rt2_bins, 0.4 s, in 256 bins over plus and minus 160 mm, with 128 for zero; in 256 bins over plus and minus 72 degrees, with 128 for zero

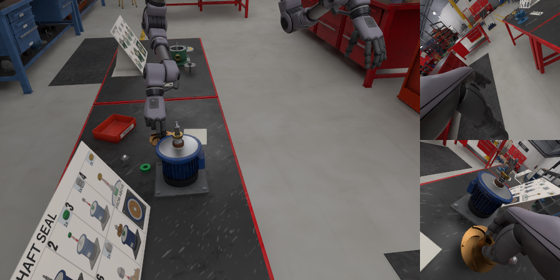R 365 -353 891, -1 0 -100, 98 -20 -1, 19, tips 15 30 123, 22 66 125, 5 63 125, -12 43 56, -28 40 51. L 532 326 1150, 0 0 -100, -100 0 0, 96, tips 15 12 123, 26 -105 124, 5 -106 125, -16 -106 122, -40 -102 103. Base. Camera 1353 -480 1520, -79 25 -56, 31 95 -1

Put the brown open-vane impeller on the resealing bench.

0 127 127 91 128 128 128 242 128 128 128 128 128 128 128 128 128 128 128 128 128 128 128 128 128 128 128 128 128 0 128 128 128 128 128 128 128 128 128 128 128 128 128 128 128 128 128 128
